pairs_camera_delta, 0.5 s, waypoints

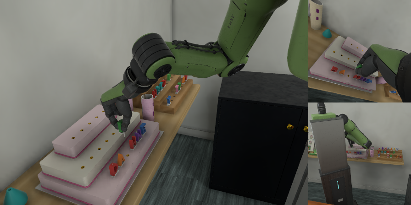R -87 60 572, 6 85 52, -85 -23 47, 0, tips 15 36 124, 16 57 125, 7 44 65, -10 42 57. Base. Camera 478, -4 -88 -48

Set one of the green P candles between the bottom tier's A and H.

position x=+1 y=+17 z=+8 rotation rx=+0.1 ry=+0.0 rz=+0.1 thumb thumb_x=+1 thumb_y=+7 thumb_z=-2 index index_x=+1 index_y=-7 index_z=-2 middle middle_x=+0 middle_y=+0 middle_z=+0 ring ring_x=+0 ring_y=-1 ring_z=+1 | base forward=+0 left=+0 turn_left=+0.0
